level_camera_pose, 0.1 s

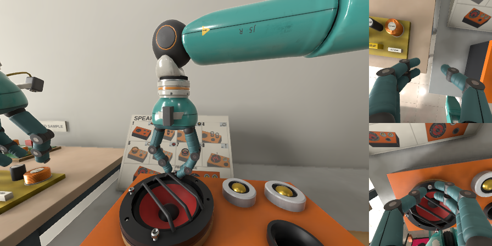R -20 134 246, 0 100 5, 98 1 -20, 14, tips 0 -16 145, 12 16 147, -12 14 146. L -297 93 218, -3 95 30, 100 4 -1, 40, tips 0 29 146, 12 -28 147, -12 -28 147. Base. Camera 292, 0 15 99, 100 0 0
R495533312500600505598501480014t500500500i500500500m500500500 L426523305497595530600504499040t500500500i500500500m500500500 B500500500

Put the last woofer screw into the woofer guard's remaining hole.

R496528312500600506598501479014t500501500 Lt500499500
